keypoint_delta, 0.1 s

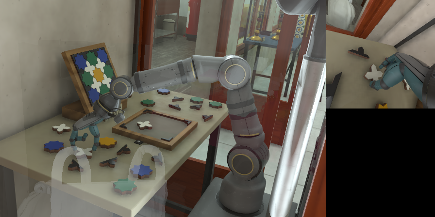R -193 505 908, 0 100 0, -99 0 -15, 28, tips 12 11 105, 12 67 105, 6 36 62. Base. Camera 533, 3 37 93, 100 -8 0

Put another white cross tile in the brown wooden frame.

R500511500493500498505500500t500505500i500495500m500500500 B500500500
